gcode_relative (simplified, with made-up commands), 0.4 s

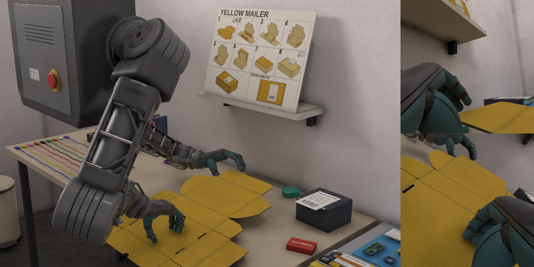R 200 -21 781, 24 10 -97, 97 1 24, 50, tips 15 15 124, 21 79 125, 4 80 126, -12 80 122. L 560 79 829, 1 -87 -50, -57 41 -71, 50, tips 15 -14 124, 21 -80 125, 4 -79 125, -12 -80 122. Base. Camera -525 -1048 1440, 62 73 -29, 76 -65 -1

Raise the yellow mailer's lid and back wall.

T1 G91 G1 X2.5 Y0.0 Z-0.6 A-0.1 B10.6 C0.0 S49.6
T1 M100 (middle) 0.0 -0.9 -0.1
T2 G91 G1 X-3.3 Y-6.6 Z17.0 A0.0 B0.0 C0.0 S49.3
